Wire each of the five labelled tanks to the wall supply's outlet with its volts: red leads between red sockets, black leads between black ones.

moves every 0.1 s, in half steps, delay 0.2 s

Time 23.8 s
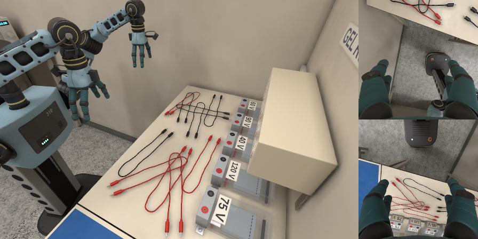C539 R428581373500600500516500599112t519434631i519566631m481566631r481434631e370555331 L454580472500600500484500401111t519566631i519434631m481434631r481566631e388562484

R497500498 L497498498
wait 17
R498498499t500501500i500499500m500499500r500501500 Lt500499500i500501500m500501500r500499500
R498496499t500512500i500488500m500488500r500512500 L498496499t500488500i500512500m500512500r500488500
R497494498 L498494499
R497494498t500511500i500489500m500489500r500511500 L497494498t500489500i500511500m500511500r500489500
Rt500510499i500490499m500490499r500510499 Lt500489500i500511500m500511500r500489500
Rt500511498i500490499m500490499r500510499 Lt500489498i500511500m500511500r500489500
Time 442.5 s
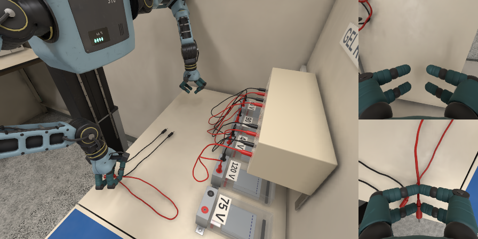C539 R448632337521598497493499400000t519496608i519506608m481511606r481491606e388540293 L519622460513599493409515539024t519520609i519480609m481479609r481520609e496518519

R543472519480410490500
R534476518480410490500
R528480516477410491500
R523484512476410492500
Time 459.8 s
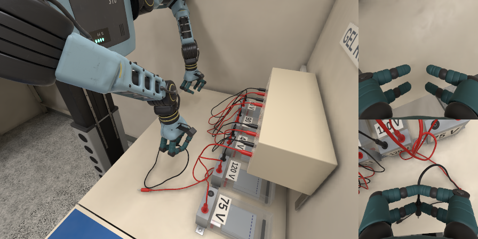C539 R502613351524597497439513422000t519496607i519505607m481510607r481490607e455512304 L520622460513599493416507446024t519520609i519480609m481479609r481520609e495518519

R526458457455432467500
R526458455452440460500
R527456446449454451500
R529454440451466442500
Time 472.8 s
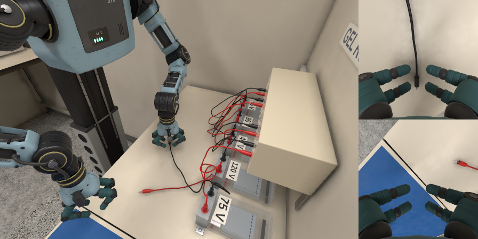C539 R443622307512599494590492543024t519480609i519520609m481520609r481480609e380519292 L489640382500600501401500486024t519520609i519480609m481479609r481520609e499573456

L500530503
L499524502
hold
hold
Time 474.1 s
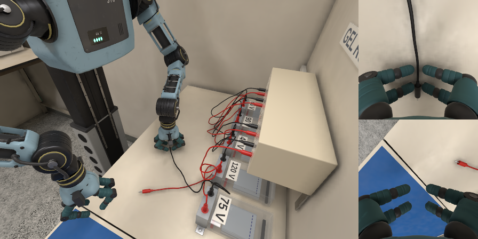C539 R443622308512599494590492543024t519480609i519520609m481520609r481480609e380519292 L489646382500600499401500486010t519513608i519487608m481486608r481513608e498574457

Lt500496501i500504501m500498501
Lt500496501i500504501
Lt500496501i500504501
Lt500496501i500504501
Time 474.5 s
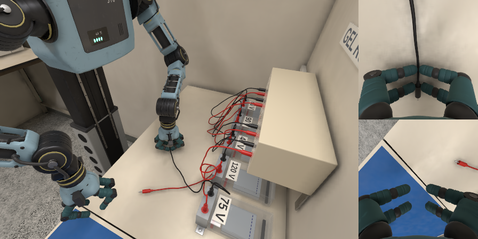C539 R443622308512599494590492543024t519480609i519520609m481520609r481480609e380519292 L489646382500600499401500486001t519509608i519491608m481488608r481512608e498574457

Lt500497498i500505497m500505498r500495498
Lt500491492i500515488m500516489r500484489
Lt500486485i500522476m500523478r500477478
Lt500485485i500523475m500523477r500478477
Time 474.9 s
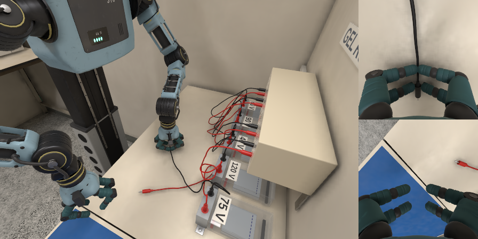C539 R443622308512599494590492543024t519480609i519520609m481520609r481480609e380519292 L489646382500600499401500486000t519506609i519492609m481488608r481512608e498574457

Li500521477
Lm500521479r500479479
L499500504
L500472503
L500438503500506500500e522486504
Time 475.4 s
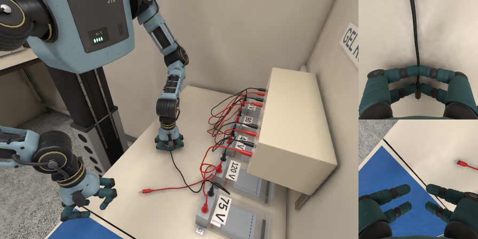C539 R443622307512599494590492543024t519480609i519520609m481520609r481480609e380519292 L489647382500600500401500486000t519505607i519495607m481490606r481510606e497574457

L501400498503526500500e538474496
L505382496506548499500
L516384495508568499500
L529396494511580498500
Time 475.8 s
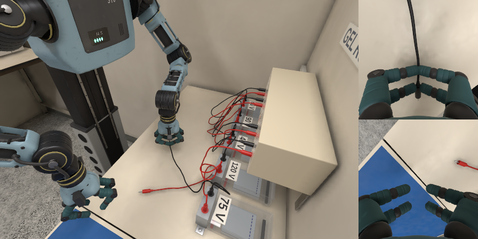C539 R443622308512599494590492543024t519480609i519520609m481520609r481480609e380519292 L489636382500600500400500494000t519505607i519495607m481490606r481510606e500572457

L540412497510586500500
L547424500509590502500
L552432506508590503500
L556440509506590505500
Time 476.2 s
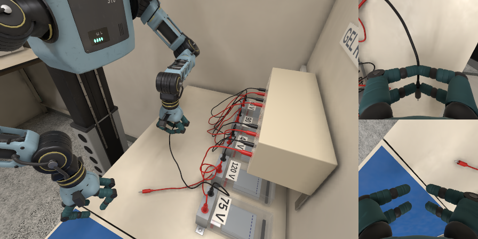C539 R443622307512599494590492543024t519480609i519520609m481520609r481480609e380519292 L494619381502600505408500539000t519505607i519495607m481490606r481510606e509565454

L561444512505590506500e544442505
L565448516505590506500
L573450519502590507500
L579452521500588507500
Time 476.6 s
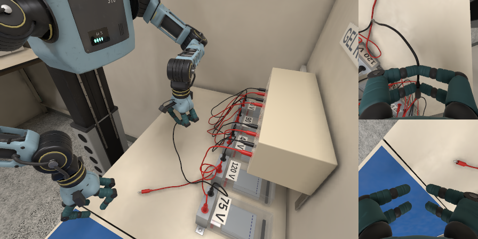C539 R443622307512599494590492543024t519480609i519520609m481520609r481480609e380519292 L504608382503600507441496581000t519505607i519495607m481490606r481510606e517556453

L589456521497586508500
L597458519497584508500
L609464518495582506500
L618472515494578505500
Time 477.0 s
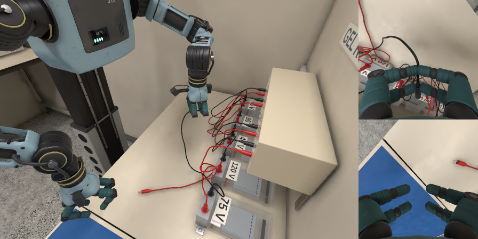C539 R443622307512599494590492543024t519480609i519520609m481520609r481480609e380519292 L516601385502600506483495598000t519505607i519495607m481490606r481510606e522547458

L627486506495568504500
L630498499493554502500
L617506486496534499500
L591512480498518499500
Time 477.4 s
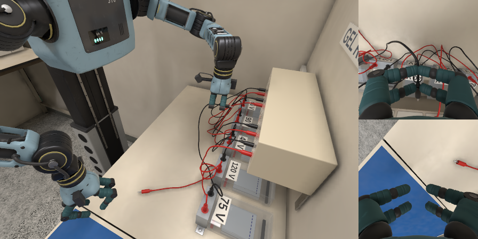C539 R443622308512599494590492543024t519480609i519520609m481520609r481480609e380519292 L539596387499600502533498594000t519505607i519495607m481490606r481510606e525540462

L555510483500506497500
hold
hold
hold
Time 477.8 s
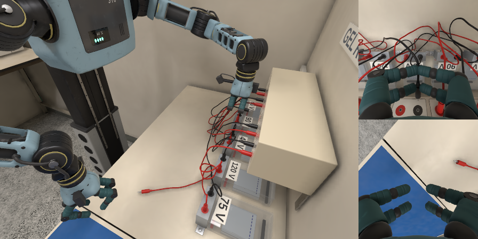C539 R443622307512599494590492543024t519480609i519520609m481520609r481480609e380519292 L554598384498600501544500590000t519505607i519495607m481490606r481510606e526538455

hold
hold
hold
L512496497
L524494491
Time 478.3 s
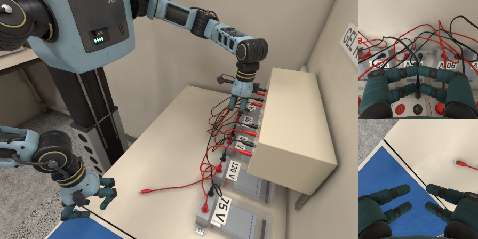C539 R443622308512599494590492543024t519480609i519520609m481520609r481480609e380519292 L554598384500600501543500590000t519505607i519495607m481490606r481510606e526538455

L531494488
L527496490
L520498493
L515498493
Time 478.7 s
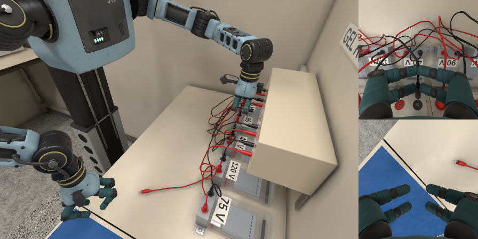C539 R443622308512599494590492543024t519480609i519520609m481520609r481480609e380519292 L557597382499600501544500590000t519505607i519495607m481490606r481510606e526538452

hold
hold
hold
hold
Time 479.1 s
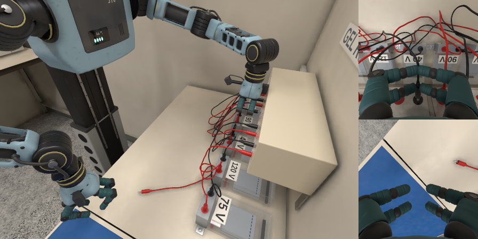C539 R443622308512599494590492543024t519480609i519520609m481520609r481480609e380519292 L560597381499600501543500590000t519505607i519495607m481490606r481510606e526537449

L511500498
L519502494
L524502491
L524502491
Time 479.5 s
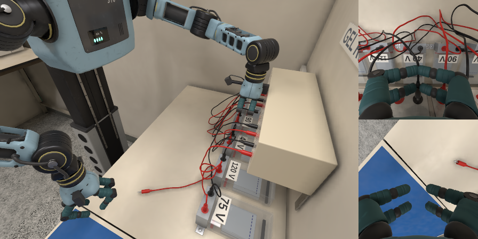C539 R443622308512599494590492543024t519480609i519520609m481520609r481480609e380519292 L560597381500600501544499590000t519505607i519495607m481490606r481510606e525537448

L523500492
hold
hold
hold
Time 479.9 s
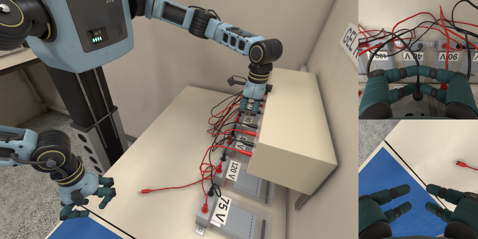C539 R442622308513599494590491544024t519480609i519520609m481520609r481480609e380519292 L563597380500600501544500590000t519505607i519495607m481490606r481510606e525537445

L508500499t500486487i500520478m500521479
L502500501t500492492i500514486m500516486r500484486
L500500503t500505499i500499497m500502497r500498497
Lt500514502i500486502m500492502r500509502
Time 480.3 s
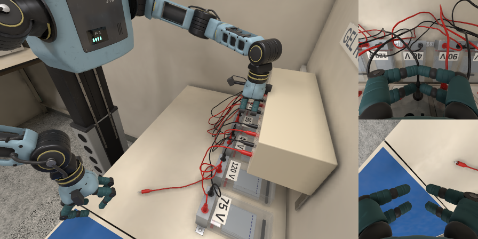C539 R442622308513599494590491544024t519480609i519520609m481520609r481480609e380519292 L563597380500600500544500590000t519505607i519495607m481490606r481510607e525537445

Lt500515502i500484502m500490502r500510502
Lt500515503i500484503m500489503r500511503
Li500492502m500494502r500506502
Lt500502501i500498501m500498501r500502501
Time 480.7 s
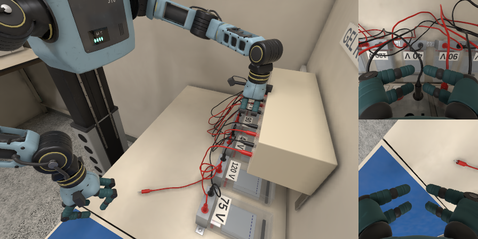C539 R443622307512599494590492543024t519480609i519520609m481520609r481480609e380519292 L563598380500600501543499590017t519518608i519484608m481483608r481517608e525537446

Lt500498500
L496496505t500497500i500501500
L498498506
L498498506
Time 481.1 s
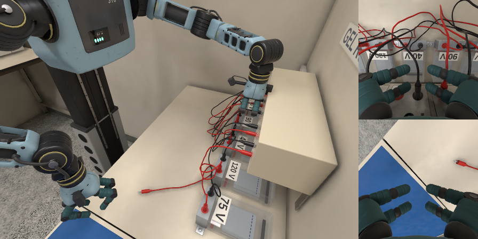C539 R443622307512599494590492543024t519480609i519520609m481520609r481480609e380519292 L563597380500600501543500590026t519522609i519480609m481479609r481521609e525537446

hold
hold
R505498521500514500500 L492476507e507484508
R509498542501530498500 L481456513
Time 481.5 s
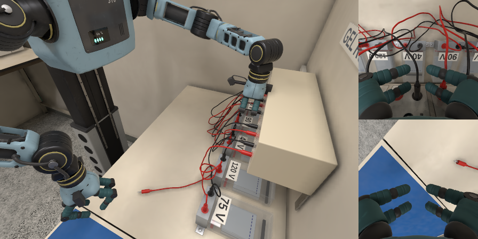C539 R443622307512599494590492543024t519480609i519520609m481520609r481480609e380519292 L563597380500600501543500590024t519520609i519480609m481480609r481521609e525537447

R517498562504552498500 L450444528500498500500
R522498568505566496500 L416450547498494499500
R524498569507576498500 L389480570498490499500
R524500565507580498500e534552495 L379512587497486498500
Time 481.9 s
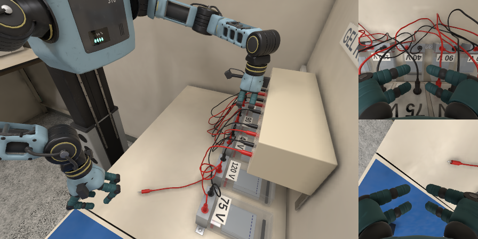C539 R444622312512599493595491530024t519480609i519520609m481520609r481480609e381522291 L560592382500600501543499590024t519520609i519480609m481480609r481521609e527534451

R525500558510582497500 L381542598496482499500
R525500553510584497500 L389560604496478499500
R526500549508584499500 L396572607496476499500
R526502546508584499500 L401578608495474496500
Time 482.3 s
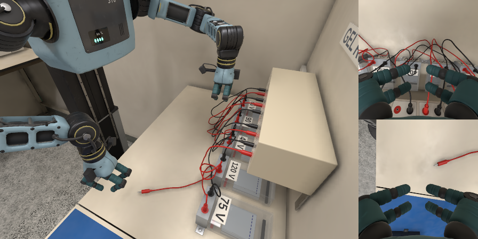C539 R448622323510599492598489484024t519480609i519520609m481520609r481480609e387531291 L541591394503600498537500593024t519520609i519480609m481480609r481521609e526537470

R525504543510584500500 L402582609495474496500
R525506543510584500500 L404582611495474496500
R528510543509584502500 L407582610495476496500
R532514538509584504500 L410584610495476496500
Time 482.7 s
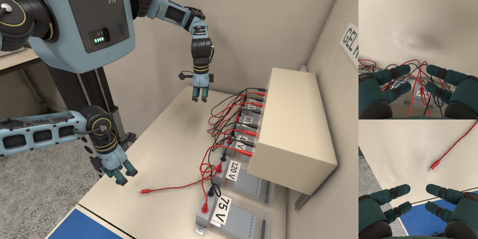C539 R453623331507600494578491438024t519480609i519520609m481520609r481480609e393540292 L524604412506600496522503597024t519520609i519480609m481480609r481521609e518541490

R541524525509584504500 L414584608495478496500
R553536509508580506500 L417580606497482498500
R569552486506560505500e551546522 L427570593497486498500
R581562468505538504500 L440556575498490499500
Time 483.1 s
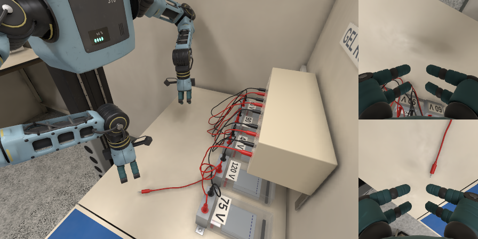C539 R459626338502600498533497406024t519480609i519520609m481520609r481480609e399549295 L507621433510599493507506600024t519520609i519480609m481480609r481521609e507539506

R584560457 L461536546
R574550460501506498500 L481516523
R548532476
hold
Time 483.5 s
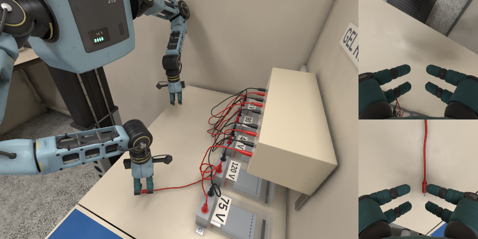C539 R473636333498600500510501401024t519480609i519520609m481520609r481480609e408557299 L497630444511599493501507600024t519520609i519480609m481480609r481521609e500536513

hold
hold
hold
R498500499 L498500499
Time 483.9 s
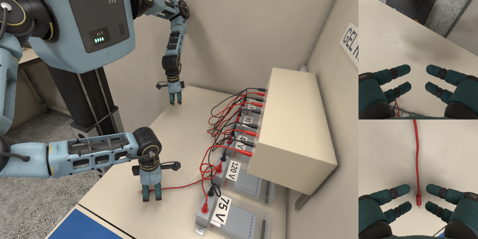C539 R478639331499600501510501401024t519480609i519520609m481520609r481480609e412560301 L497630445511599493501507600024t519520609i519480609m481480609r481521609e500535513

hold
R498504499
R498514499498496499500
R497524500
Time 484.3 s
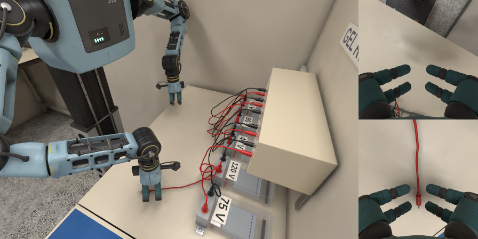C539 R478639331499600500510500401024t519480609i519520609m481520609r481480609e412560301 L497630445511599493501507600024t519520609i519480609m481480609r481521609e500536513

R497532500498496499500
R497532500
R498528499
R498520499
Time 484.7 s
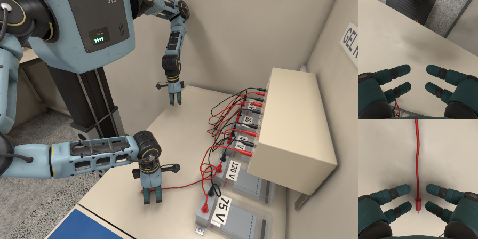C539 R477644331500600500512500401024t519480609i519520609m481520609r481480609e412561302 L497630445511599493501507600024t519520609i519480609m481480609r481521609e500536513

hold
hold
hold
Rr500499501
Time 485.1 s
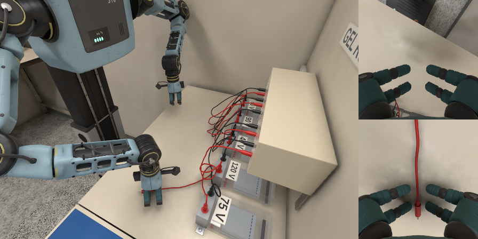C539 R478646331500600499512499401023t519480609i519520609m481520609r481480609e413562303 L497630445511599493501507600024t519520609i519480609m481480609r481521609e500536513

hold
Rt500504501i500495501m500495501r500504501
R497506500
Rt500504500r500504500
R497508500t500505500i500495500m500495500r500505500
Ri500495500m500495500
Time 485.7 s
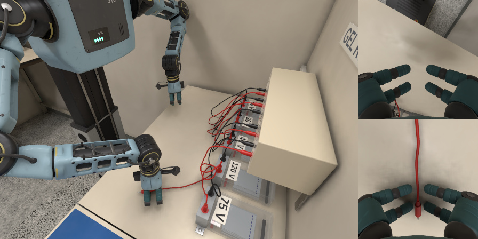C539 R478646331500600500513499401016t519484609i519516609m481516609r481483609e413562303 L497630445511599493501507600024t519520609i519480609m481480609r481521609e500536513

Rt500504501r500504501
Rt500504501i500496501m500501501r500502501
Rt500504501i500496501r500499501
Rt500504501i500496501
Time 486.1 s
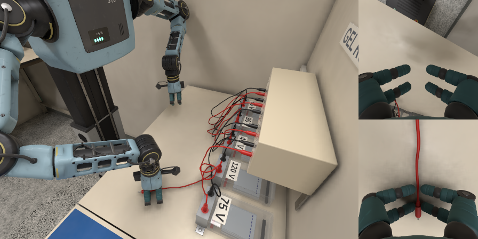C539 R478646331500600500513500401006t519489608i519511608m481512608r481487608e413562303 L497630445511599493501507600024t519520609i519480609m481480609r481521609e500536513

Rt500504501i500496501
R497506498t500504501i500496501
Rt500503498i500495497m500495497r500505497
Rt500510491i500485487m500484488r500516488
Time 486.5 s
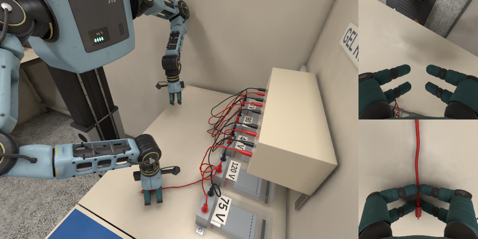C539 R478646331501600500513499401000t519492609i519509609m481513609r481487608e413562303 L497630445511599493501507600024t519520609i519480609m481480609r481521609e500536513

Rt500515485i500478476m500477478r500523478
Rt500516484i500477474m500478477r500523477
Rt500514487i500479478m500479479r500522478
hold
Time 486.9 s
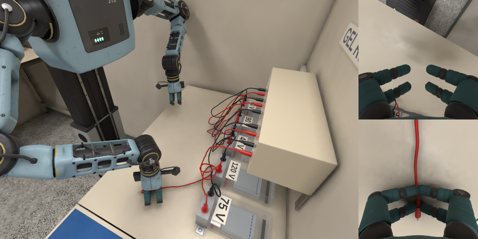C539 R478647331500600500513500401000t519495606i519505606m481510606r481490606e413562303 L497630445511599493501507600024t519520609i519480609m481480609r481521609e500536513

hold
R488482503
R475460511
R448442524i500481479r500521479
R424438536i500480479e449464472
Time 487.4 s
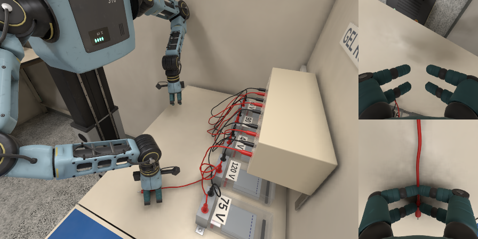C539 R477646331500600499512499401000t519495606i519505606m481509606r481490606e413562303 L497630445511599493501507600024t519520609i519480609m481480609r481521609e500536513

R407432546
R406426547
R418424541
R435428531
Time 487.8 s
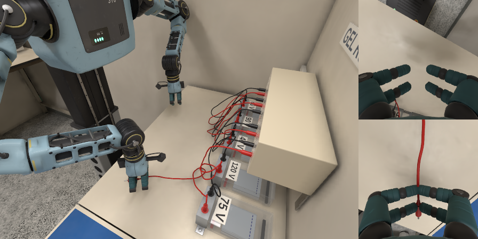C539 R465634337501600499513499401000t519495606i519505606m481509606r481491606e404557299 L497630445511599493501507600024t519520609i519480609m481480609r481521609e500535513

R459450519
R478472509
hold
hold
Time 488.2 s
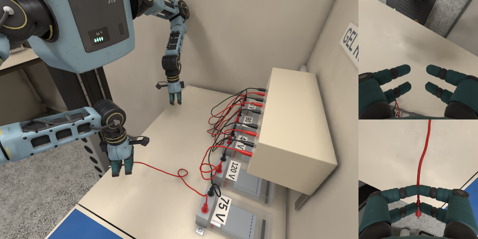C539 R454624342501600499513499401000t519495606i519504606m481509606r481491606e397550296 L497630445511599493501507600024t519520609i519480609m481480609r481521609e500536513

hold
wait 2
R498500499
hold
hold
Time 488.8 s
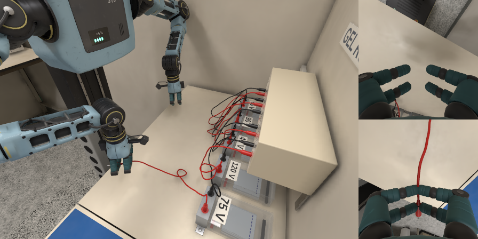C539 R454623342500600500513500401000t519495606i519504606m481509606r481491606e397550296 L497630445511599493501507600024t519520609i519480609m481480609r481521609e500536513

hold
hold
B501500501
B507499509
B520497525
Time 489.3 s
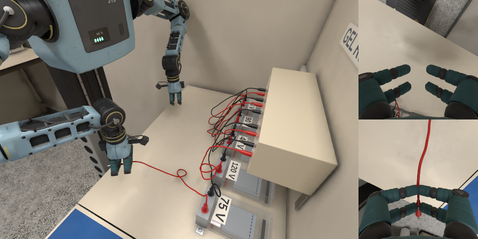C539 R454623342500600500513500401000t519495606i519504606m481509606r481491606e397550295 L497630445511599493501507600024t519520609i519480609m481480609r481521609e500536513

B534495543
B543494555
B544494556
B538495549
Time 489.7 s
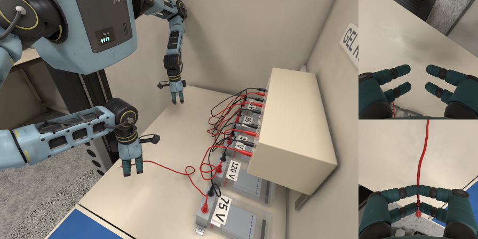C539 R467623341501600499521499402000t519495606i519504606m481509606r481491606e410550290 L501630447512599494493507599024t519520609i519480609m481480609r481521609e499536514

B526497534
B511499515
hold
hold
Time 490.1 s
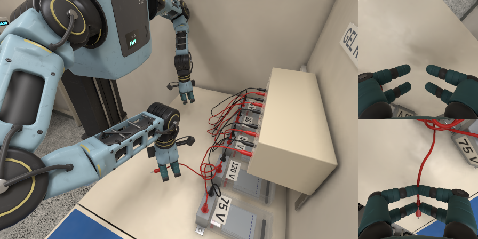C539 R490623338499600500533500406000t519495606i519504606m481509606r481491606e441550282 L511630448511599496480506598024t519520609i519480609m481480609r481521609e498535516

Rm500479479
hold
hold
hold
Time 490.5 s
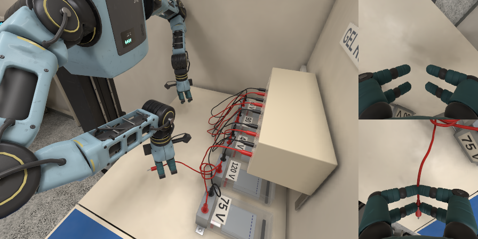C539 R487623339500600499533499406000t519495606i519504606m481509606r481491606e442550282 L508630449512599495481507598024t519520609i519480609m481480609r481521609e498535516

hold
hold
hold
hold
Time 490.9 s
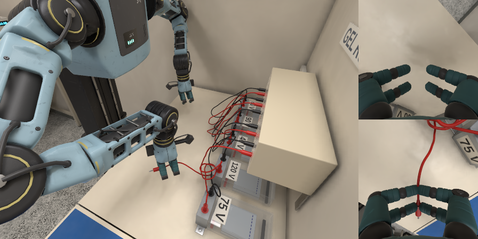C539 R489623339500600500533500405000t519495606i519504606m481509607r481491607e442550282 L509630448512599495481507598024t519520609i519480609m481480609r481521609e498536516

hold
hold
Rr500521478
R498498503500498500500
